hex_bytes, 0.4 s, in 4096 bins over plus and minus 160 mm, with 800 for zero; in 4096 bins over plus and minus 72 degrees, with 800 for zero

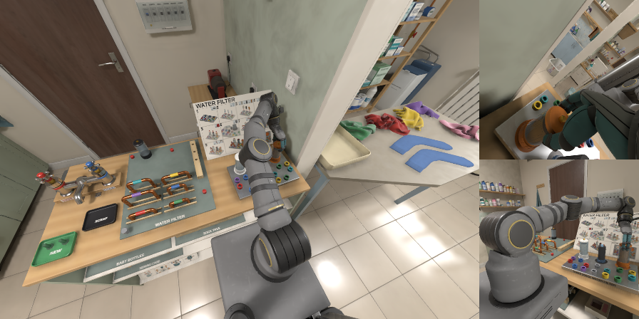R 189 570 552, 2 100 1, 45 0 -89, 42, tips 11 14 104, 18 69 106, 3 68 106. Base. Head -19 51. Camera 1544, 0 78 63, 100 0 0

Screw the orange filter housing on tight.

7F07FE80D7FD80D810A8D800800800800800800800800800800800800800800
